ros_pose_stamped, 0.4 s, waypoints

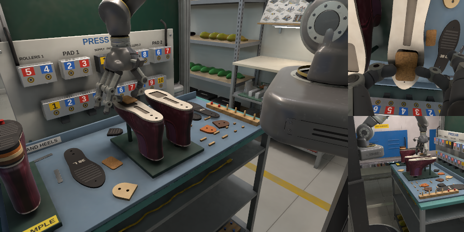R 620 6 209, 0 0 -100, 27 96 0, 36, tips 0 -31 158, 30 95 176, 0 28 160, -30 95 175. Base. Camera 108 547 479, 47 -78 -42, -86 -51 -2
pose: {position: {x: 0.6204, y: 0.0065, z: 0.2087}, orientation: {x: -0.136, y: -0.991, z: -0.001, w: 0.001}}
gripper: {position: 0.0356}
thumb: {thumb_x: 0.0000, thumb_y: -0.0309, thumb_z: 0.1583}
index: {index_x: 0.0303, index_y: 0.0946, index_z: 0.1762}
middle: {middle_x: 0.0000, middle_y: 0.0281, middle_z: 0.1597}
ring: {ring_x: -0.0303, ring_y: 0.0953, ring_z: 0.1755}
base: {forward: 0.0000, left: 0.0000, turn_left: 0.000}

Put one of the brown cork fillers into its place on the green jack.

pose: {position: {x: 0.6213, y: 0.0066, z: 0.2070}, orientation: {x: -0.142, y: -0.990, z: 0.000, w: 0.000}}
gripper: {position: 0.0207}
thumb: {thumb_x: 0.0000, thumb_y: -0.0263, thumb_z: 0.1564}
index: {index_x: 0.0303, index_y: 0.0943, index_z: 0.1763}
middle: {middle_x: 0.0000, middle_y: 0.0216, middle_z: 0.1574}
ring: {ring_x: -0.0303, ring_y: 0.0953, ring_z: 0.1754}
base: {forward: -0.0001, left: 0.0000, turn_left: 0.000}
